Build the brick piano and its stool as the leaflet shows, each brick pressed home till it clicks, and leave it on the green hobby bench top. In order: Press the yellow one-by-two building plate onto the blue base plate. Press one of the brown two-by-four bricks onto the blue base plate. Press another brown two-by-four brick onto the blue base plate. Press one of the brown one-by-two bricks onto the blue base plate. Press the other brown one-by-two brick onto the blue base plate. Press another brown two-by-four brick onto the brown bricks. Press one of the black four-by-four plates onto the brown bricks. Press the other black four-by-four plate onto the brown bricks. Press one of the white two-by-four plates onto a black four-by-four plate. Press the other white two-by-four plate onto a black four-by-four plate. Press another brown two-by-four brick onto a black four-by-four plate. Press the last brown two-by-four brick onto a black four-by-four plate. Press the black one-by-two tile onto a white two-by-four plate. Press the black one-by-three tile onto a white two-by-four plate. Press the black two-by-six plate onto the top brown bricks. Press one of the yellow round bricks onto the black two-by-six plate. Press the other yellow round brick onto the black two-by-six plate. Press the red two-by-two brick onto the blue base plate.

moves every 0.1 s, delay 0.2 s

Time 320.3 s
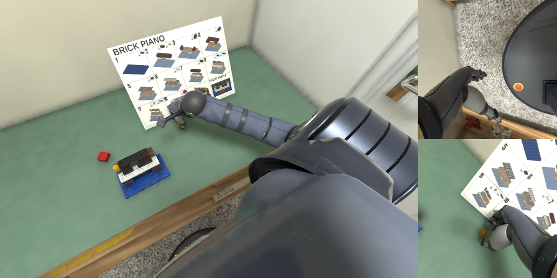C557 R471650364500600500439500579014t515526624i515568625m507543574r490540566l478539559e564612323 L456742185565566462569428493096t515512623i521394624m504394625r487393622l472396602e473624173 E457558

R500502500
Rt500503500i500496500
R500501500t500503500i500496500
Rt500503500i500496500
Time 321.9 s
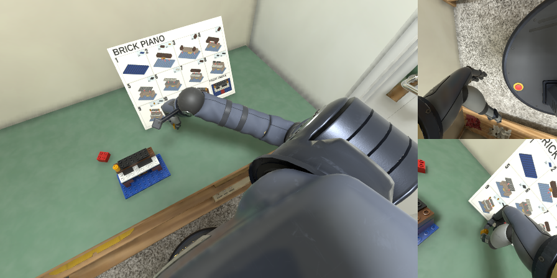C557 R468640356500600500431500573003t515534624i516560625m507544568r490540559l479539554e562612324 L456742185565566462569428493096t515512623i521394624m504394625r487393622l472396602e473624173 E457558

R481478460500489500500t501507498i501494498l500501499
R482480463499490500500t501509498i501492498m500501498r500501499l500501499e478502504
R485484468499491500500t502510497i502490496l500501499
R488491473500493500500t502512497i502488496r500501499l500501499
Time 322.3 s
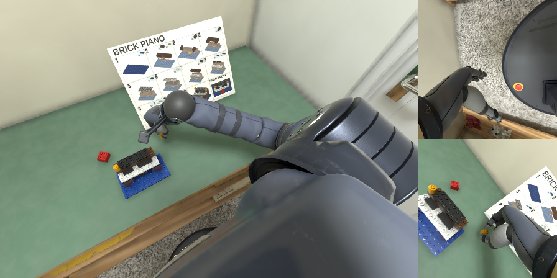C557 R460630339500600500420500560003t515534624i516560625m507544564r490541557l478541552e555613325 L456742185565566462569428493096t515512623i521394624m504394625r487393622l472396602e473624173 E457558

R491501481500494500500t502510497i502490497r500501499
R494509488499496500500t501507498i501494498r499501499
R498510495499498500500t501506498r499501500
R500508499
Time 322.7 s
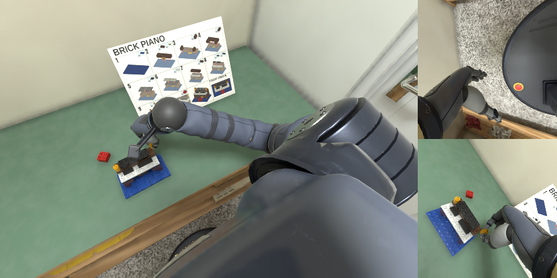C557 R456628329500600500415500552003t516534624i516559625m507545563r490542556l478542551e549614325 L456742185565566462569428493096t515512623i521394624m504394625r487393622l472396602e473624173 E457558

R500504500
R500502500
hold
hold
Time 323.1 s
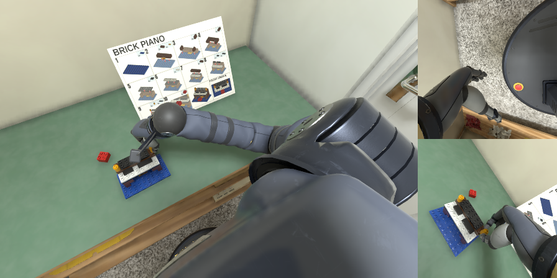C557 R455631328500600500414500551004t516533624i516560625m507545563r490542556l478542551e549615324 L456742185565566462569428493096t515512623i521394624m504394625r487393622l472396602e473624173 E457558

hold
R499501499
R497502498501500501500
R496502497502499501500
R497502497
R498503499
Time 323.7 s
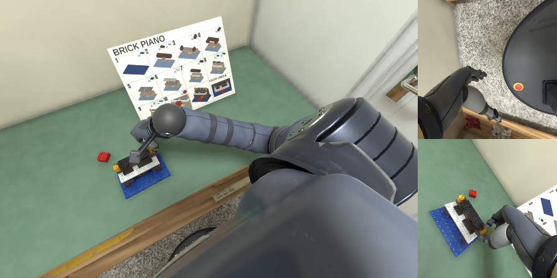C557 R454632328500600500414500551004t516533624i516560625m507545563r490542556l478542551e549615323 L456742185565566462569428493096t515512623i521394624m504394625r487393622l472396602e473624173 E457558

R499503500
R500503500
R500502499
R500502500
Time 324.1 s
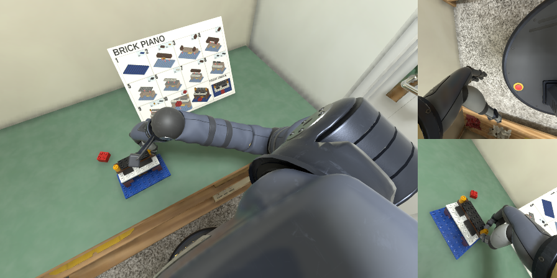C557 R453633327499600501413499550004t516533624i516560625m507545563r490542556l478542551e549616323 L456742185565566462569428493096t515512623i521394624m504394625r487393622l472396602e473624173 E457558

R500501500
hold
Rt502509498i501492498
R500501500t502507498i501494498
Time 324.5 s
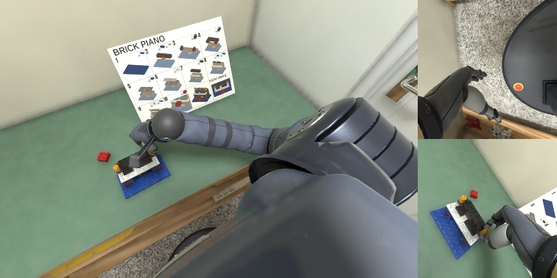C557 R453633327499600501413499550004t516534624i516560625m507545563r490542556l478542551e549616323 L456742185565566462569428493096t515512623i521394624m504394625r487393622l472396602e473624173 E457558

R501505500
R501508500t502508498i501492498
R501507500t501510497i501490497
R501506499500500500500t501512497i501489497
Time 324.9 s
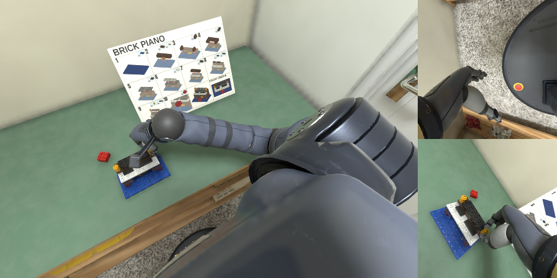C557 R453634327499600501413499550003t516534624i516560625m507545563r490542556l478542551e549616323 L456742185565566462569428493096t515512623i521394624m504394625r487393622l472396602e473624173 E457558

Rt502514496i502487496r500501499
R501506500t502515495i502486495
Rt502516495i502485495
R501507500
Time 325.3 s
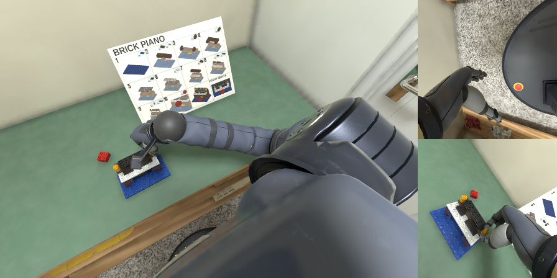C557 R453634327498600502413497550003t516534624i516559625m507545563r490543556l478542551e550616322 L456742185565566462569428493096t515512623i521394624m504394625r487393622l472396602e473624174 E457558

R501509500
hold
hold
hold
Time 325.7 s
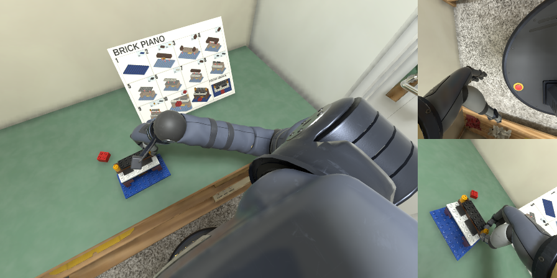C557 R453634327497600502413496550003t516534624i516559625m507545563r490543556l478542551e550616322 L456742185565566463569428493096t515512623i521394624m504394625r487393622l472396602e473624174 E457558

R501510500
R501511500
Rt501516494i503485494
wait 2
R501511499
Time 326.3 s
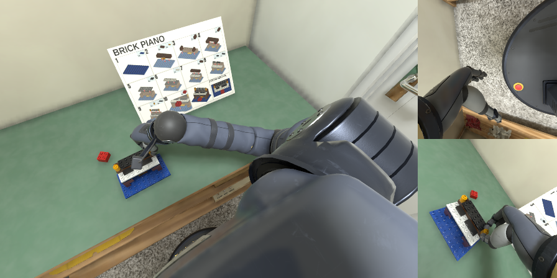C557 R453634327497600503414496550003t516534624i516559625m507545563r490543556l478542551e550616322 L456742185565566463569428493096t515512623i521394624m504394625r487393622l472396602e473624174 E457558

hold
hold
R501506500t500508498i501492498
R500501500t500499500i500499500
R499500500t500498500i500501500
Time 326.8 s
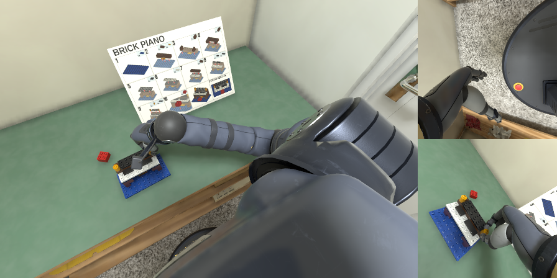C557 R453634327497600502414496550003t516534624i516559625m507545563r490543556l478542551e550616322 L456742185565566463569428493096t515512623i521394624m504394625r487393622l472396602e473624174 E457558

Rt500497500i500503500
R500500500t500497500i500504500
Rt500498500
Ri499504500
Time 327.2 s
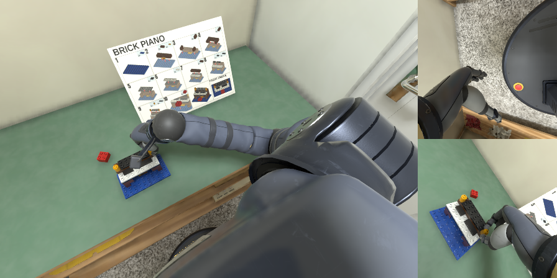C557 R453634327499600502413498550006t516531624i516559624m507545563r490543556l478542551e550616322 L456742185565566462569428493096t515512623i521394624m504394625r487393622l472396602e473624173 E457558

hold
hold
Ri500502501
Ri500502501
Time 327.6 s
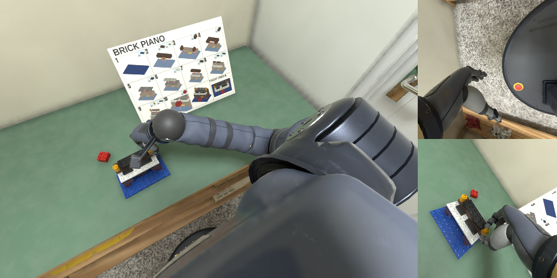C557 R453634327499600501413498550009t516529624i516563624m507545563r490543556l478542551e550616322 L456742185565566462569428493096t515512623i521394624m504394625r487393622l472396602e473624173 E457558

R499500501
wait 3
R500499500i500501500
R500497500
R499493501
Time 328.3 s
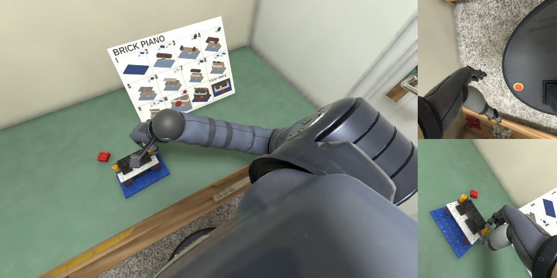C557 R453634327499600502413498550010t516529624i516564625m507545563r490543556l478542551e549616322 L456742185565566462569428493096t515512623i521394624m504394625r487393622l472396602e473624173 E457558

R499491500i500499500m500500501r500500501
R500489500t500499500i499500500m500499505r500499502l500500503
R500489500t499503501i499499501m499499511r500497510l501497509
R499493501499500499500i500498501l501497508
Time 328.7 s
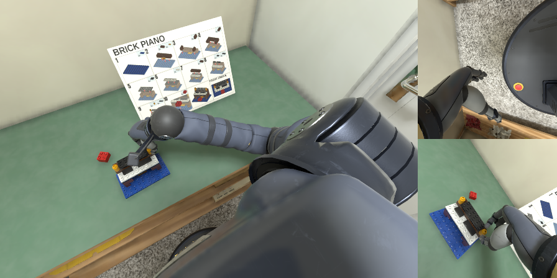C557 R453631327499600502413498550010t516529624i516564625m507545564r490543556l478542551e548616323 L456742185565566462569428493096t515512623i521394624m504394625r487393622l472396602e473624173 E457558

R499498502498500498500t499505500i500496500
R499500502t500506500i500494500
Rt500504499i500496499
Rt501509497i501491497m500500498r500500498l500500498
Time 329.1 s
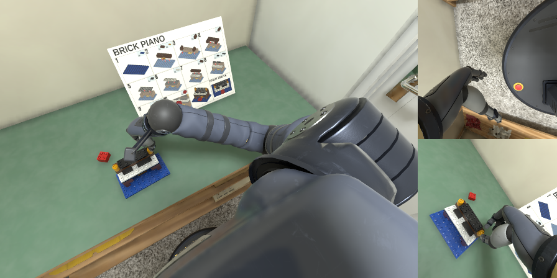C557 R453629328500600500413500550005t515533625i516562626m506544574r490540566l479539560e546615325 L456742185565566462569428493096t515512623i521394624m504394625r487393622l472396602e473624173 E457558

Rt500502499i500497499m501500500r501500500l501500500
Rt501505499i501495499m500500499r500500499l500500499
Rt500496501i500504501m500500501r500500501l500500501
Rt500503499i500497499m500500499r500501500l500500499
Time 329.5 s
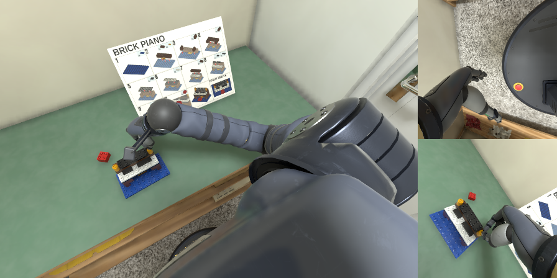C557 R453629328500600500413500550000t515540623i517554624m506544573r490540565l479539559e546615325 L456742185565566462569428493096t515512623i521394624m504394625r487393622l472396602e473624173 E457558

Rt499498501i499501501m500500501r500500501l500500501
Rt500502500i500499500m500499500l501500500
Rt501508497i501493497m500500498r500500498l500501498
Rt500501500i500499500m500500501r500500501l501500500
Rt501505499i501495499m500500499r500500499l500500499
Rt500500501i500500501m500500497r500500497l500500497
Rt500497501i500503501m500500501r500500501l500500501
Rl500500502
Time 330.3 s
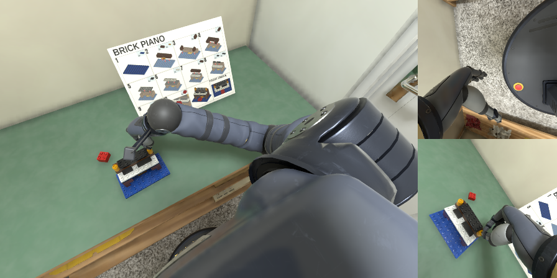C557 R453629328500600500413500550000t515541623i517553624m506543573r490540565l479539558e546615325 L456742185565566462569428493096t515512623i521394624m504394625r487393622l472396602e473624173 E457558

Rr500500502l500500502
Rr500500501l500500501
R500501500
R500502500
R500503500
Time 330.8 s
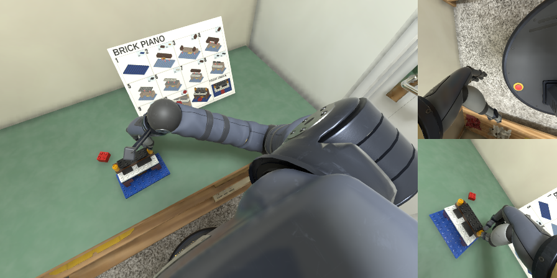C557 R453629328500600500413500550000t515538624i517556625m506543574r490540566l479539559e546615325 L456742185565566462569428493096t515512623i521394624m504394625r487393622l472396602e473624173 E457558

R500504500
R500506500
R501507499
R501505499
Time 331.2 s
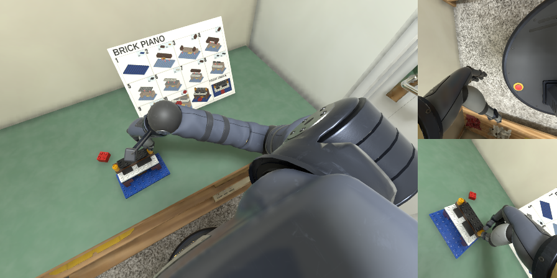C557 R453630328500600500413500550000t515538624i517556625m506543574r490540566l479539560e546615324 L456742185565566462569428493096t515512623i521394624m504394625r487393622l472396602e473624173 E457558

hold
R500503500t500501500i500499500
Rt500506498i500494498m500500499r500500499l500500499
Rt501508498i501493498m500500497r500500497l501500498
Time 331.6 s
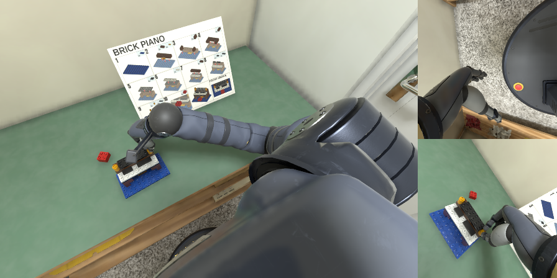C557 R453631328500600500413500550000t515537624i516557626m506543574r490540566l479539560e547616324 L456742185565566462569428493096t515512623i521394624m504394625r487393622l472396602e473624173 E457558

R501504500i501493498l501500497
R501506500i501493498m500500497r500500497
Rm500500497r500500497l500501498
Rm500500497l500501498
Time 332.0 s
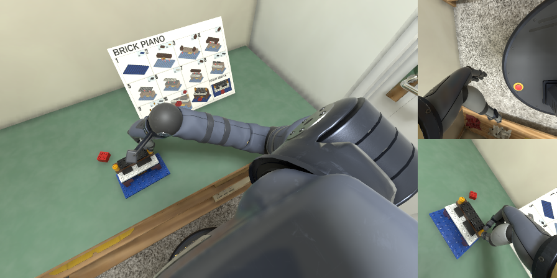C557 R452631328500600500413500550000t515539624i516556625m506543572r490540564l479539557e547616324 L456742185565566462569428493096t515512623i521394624m504394625r487393622l472396602e473624174 E457558

R501506500m500500497r500501498l500501498
Rm500500497r500501498l500501498
Rt501505498i501494498
Ri501495498r499501498
R501505500t501503499i501497499r500501499
R500503500t500501500i500499500r500500501
R499500500t500499500i500501500
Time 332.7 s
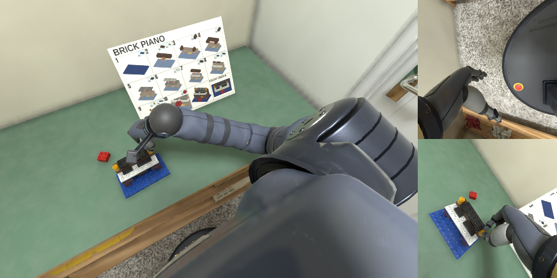C557 R452632328500600500413499550000t515538624i516556625m506544567r490541559l479541554e547616324 L456742185565566462569428493096t515512623i521394624m504394625r487393622l472396602e473624174 E457558

R499499500t500499500i499502500
Rt500499500m500500501
hold
hold
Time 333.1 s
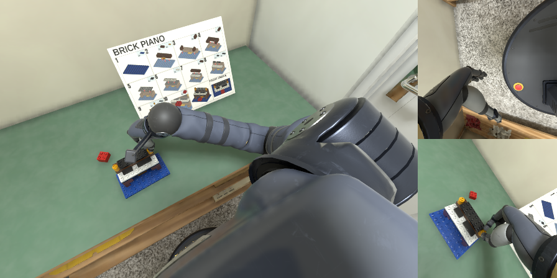C557 R452631328500600500413500550000t515536624i516557625m506544566r490541560l479541554e547616324 L456742185565566462569428493096t515512623i521394624m504394625r487393622l472396602e473624173 E457558

R500495500
R500489500t500496500i499504500l500500501
R495484500502498499500t500487500i499512500m500500502r500500502l500499502
R488483500504496498500t500482500i499518500m500501503l500499504
R475491500507493497500m500501504r500500502
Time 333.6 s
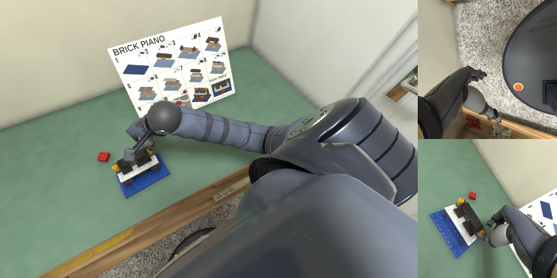C557 R452630328500600500413500550000t515536624i516558625m506544567r490541560l479541554e546615324 L456742185565566462569428493096t515512623i521394624m504394625r487393622l472396602e473624173 E457558

R463501501509491496500m500500502r500500502l501499503
R454509501510489495500m500499504r500500502l500500502
R449513501512488495500r500500502
R447516501513488496500r500500502l500500501
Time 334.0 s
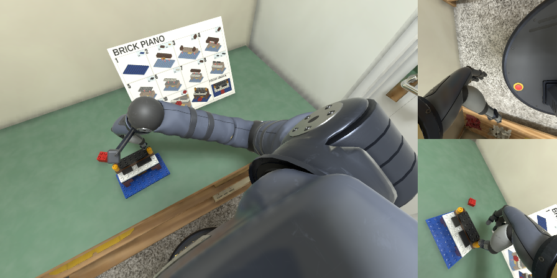C557 R442625328504599509409500542027t514518624i515576625m506544571r490541563l479539558e533613327 L456742185565566462569428493096t515512623i521394624m504394625r487393622l472396602e473624173 E457558

R447516501513488497500
R452517500513488498500r500499501
R458518500512489499500
R470521500509491499500
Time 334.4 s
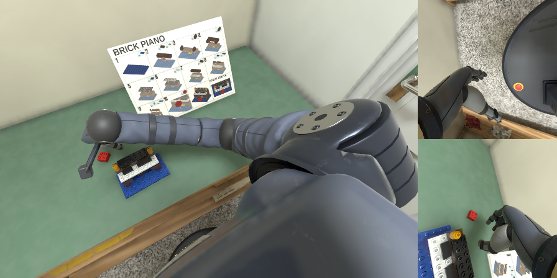C557 R420631329508596528403501525028t514517624i515577625m506543574r490541565l478539560e514610327 L456742185565566462569428493096t515512623i521394624m504394625r487393622l472396602e473624173 E457558

R482521501507493500500
R492517501
R498512500
hold
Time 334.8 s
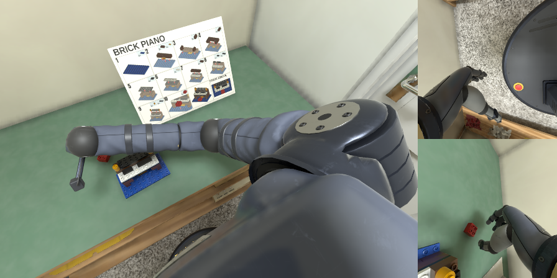C557 R407640330506590543401501512028t514517624i515577625m506543574r490540566l478539560e506608324 L456742185565566462569428493096t515512623i521394624m504394625r487393622l472396602e473624173 E457558

R501502500
hold
hold
R501506499
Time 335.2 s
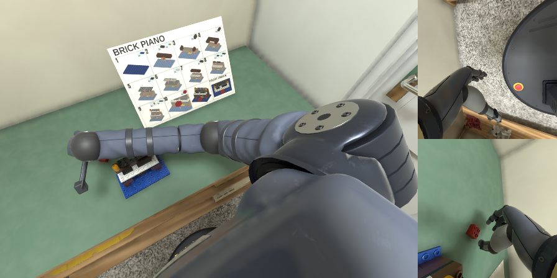C557 R406643330504590543401500511028t514517624i515577625m506543574r490540566l478539560e506608323 L456742185565566462569428493096t515512623i521394624m504394625r487393622l472396602e473624173 E457558

R501512498e502501500
R501517499501500499500
R501518500i500499500
R501514499t501508499i501492499m500500499r500500499l500500499
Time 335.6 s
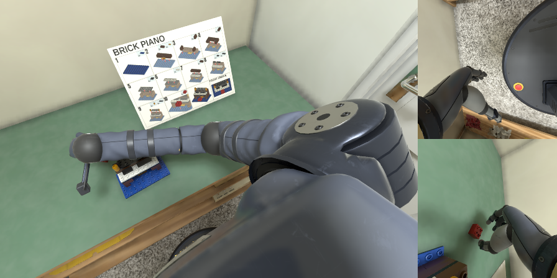C557 R406645329504590543401500511028t514517624i515577625m506543574r490540566l478539560e506609323 L456742185565566462569428493096t515512623i521394624m504394625r487393622l472396602e473624173 E457558

R500507500t500502500i500497500m499500500r499500500l501500500
Rt501510499i501490499m500500499r500500499l501500499
R500501500t500498500i500502500m500500501r500500501l500500501
Rt500501500i500498500
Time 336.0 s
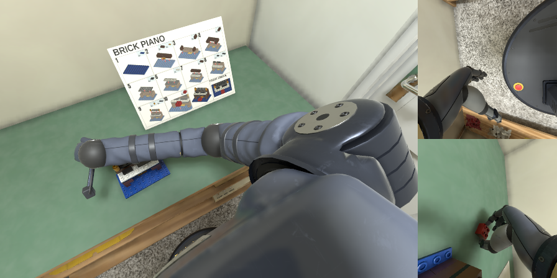C557 R407651329505590544401500511021t515522624i515572625m506543574r490540565l479539559e507610322 L456742185565566462569428493096t515512623i521394624m504394625r487393622l472396602e473624173 E457558

Rt500504499i500495499
R500501500t502521495i503478494m500500497r500501498l500500498
Rt500501501i500499501m500501500r500501500l501500500
Rt501510498i501490498m500500499r500500499l501500499
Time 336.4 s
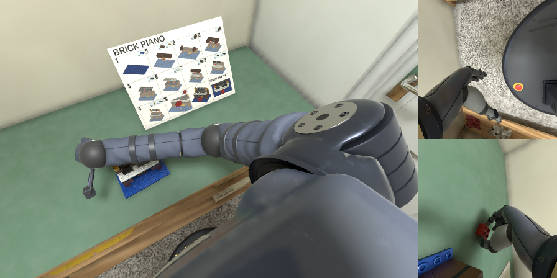C557 R406651329505590544401500511017t515524624i515569625m506543575r490540566l478539560e507610322 L456742185565566462569428493096t515512623i521394624m504394625r487393622l472396602e473624173 E457558

Rt502525492i503476491m500500497r500500497l500500498
Rt504537484i506464483l500500497
Rm500500497r500500497
R500501500t505538484i507464483m500500497r500500497l501501498
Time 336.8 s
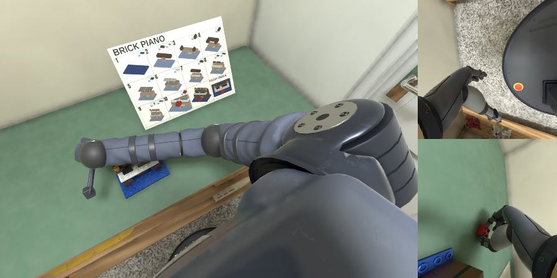C557 R406651329505590544401500511014t515526624i515566625m506544571r490540563l479539558e507610322 L456742185565566462569428493096t515512623i521394624m504394625r487393622l472396602e473624173 E457558

Rm500500497l501501498
Rm500500497r500500497l501501498
Rm500500497l500500498
Rm500500497r500501497l500500498
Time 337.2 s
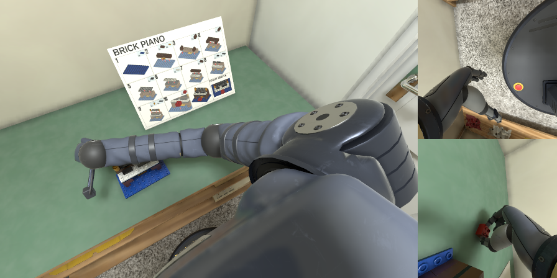C557 R406651329505590544401500511013t515527624i515566625m507544567r490540560l479540554e507610322 L456742185565566462569428493096t515512623i521394624m504394625r487393622l472396602e473624173 E457558

hold
R500496501500499500500m500501498l500501498
R501489500500498500500
R501478500500496500500t504538483m500501499r499501499
R501468499499494500500
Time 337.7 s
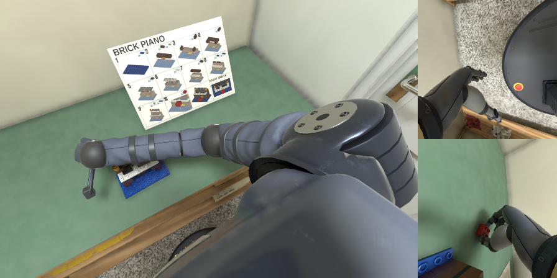C557 R406651329505590544401500510013t515527624i515566625m507544564r490541557l479541552e507610322 L456742185565566462569428493096t515512623i521394624m504394625r487393622l472396602e473624173 E457558

R503458499500492500500
R507452498500490500500
R512452494500489500500
R518456491500490500500
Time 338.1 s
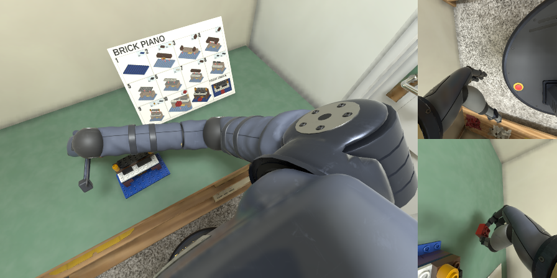C557 R407638329501590544400500502014t515527624i515567625m507545563r490542556l478541551e508607327 L456742185565566462569428493096t515512623i521394624m504394625r487393622l472396602e473624173 E457558

R525469487500491500500e515492516
R531481484500491500500
R538492480500490499500
R544497477499490499500
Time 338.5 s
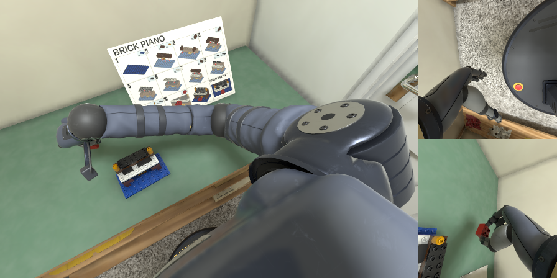C557 R414620325494589544401499487014t515527624i515567625m507545563r490542556l478541551e512602334 L456742185565566462569428493096t515512623i521394624m504394625r487393622l472396602e473624173 E457558

R546499476499490499500
R545500476500490500500
R539507478500490500500
R533515482500491499500
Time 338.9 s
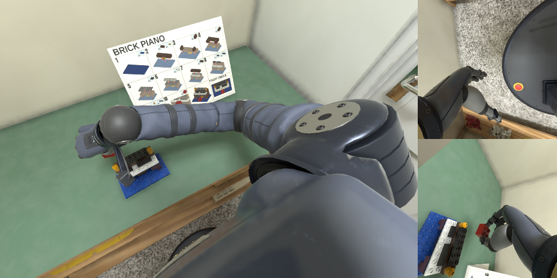C557 R429617317488589543403500474014t515527624i515567625m507545563r490542556l478541551e526603338 L456742185565566462569428493096t515512623i521394624m504394625r487393622l472396602e473624173 E457558

R526529487499491499500
R519541490499490500500
R512546494500490500500
R507543497500491500500
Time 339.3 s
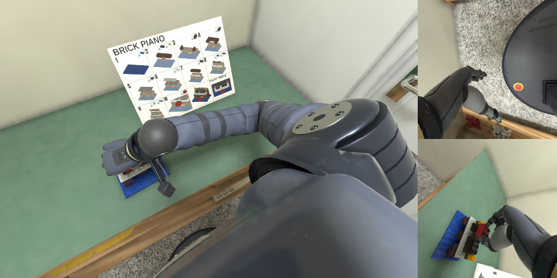C557 R446624309481589541409500459014t515527624i515567625m507545563r490542556l478541551e542604338 L456742185565566462569428493096t515512623i521394624m504394625r487393622l472396602e473624173 E457558

R503536498500493500500
R501527499500495500500
R501518500500497500500
R501510500
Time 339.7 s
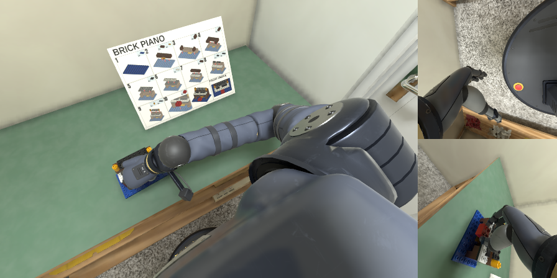C557 R450641307476589538415500447014t515527624i515567625m507545563r490542556l478541551e552605335 L456742185565566462569428493096t515512623i521394624m504394625r487393622l472396602e473624173 E457558

R500505500
R500502500
R500501500
hold
